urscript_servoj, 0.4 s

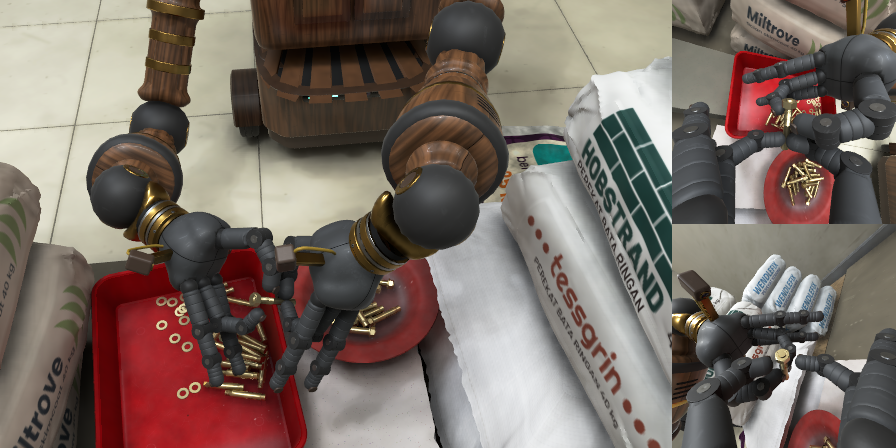R joints 24 16 100 -107 54 -83, 703 -161 381, 70 71 -6, 42 -48 -77, 22, tips 0 -21 129, 23 101 131, 0 19 131, -23 103 129. L joints 76 -21 28 35 -97 37, 694 -147 364, -12 -63 -77, -97 -9 23, 0, tips 0 11 128, 23 -88 141, 0 -6 130, -23 -88 141. Torso joints 21. Camera 1100 -129 992, -63 7 -77, 11 99 -1
servoj([0.4174, 0.2766, 1.7471, -1.8653, 0.9466, -1.4536]) # right
rq_move(210) # right
set_thumb([0.000, -0.021, 0.129]) # right
set_index([0.023, 0.101, 0.131]) # right
set_middle([0.000, 0.019, 0.131]) # right
set_ring([-0.023, 0.103, 0.129]) # right
servoj([1.3281, -0.3589, 0.4949, 0.6096, -1.6868, 0.6411]) # left
rq_move(255) # left
set_thumb([0.000, 0.011, 0.128]) # left
set_index([0.023, -0.088, 0.141]) # left
set_middle([0.000, -0.006, 0.130]) # left
set_ring([-0.023, -0.088, 0.141]) # left
set_torso([0.021])

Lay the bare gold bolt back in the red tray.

servoj([0.4217, 0.2682, 1.7405, -1.8696, 0.9508, -1.4573]) # right
rq_move(209) # right
set_thumb([0.000, -0.020, 0.129]) # right
set_index([0.023, 0.103, 0.128]) # right
set_ring([-0.023, 0.102, 0.130]) # right
servoj([1.3246, -0.3550, 0.5030, 0.6098, -1.6910, 0.6431]) # left
set_thumb([0.000, 0.000, 0.122]) # left
set_index([0.023, -0.087, 0.141]) # left
set_middle([0.000, 0.014, 0.113]) # left
set_ring([-0.023, -0.087, 0.141]) # left
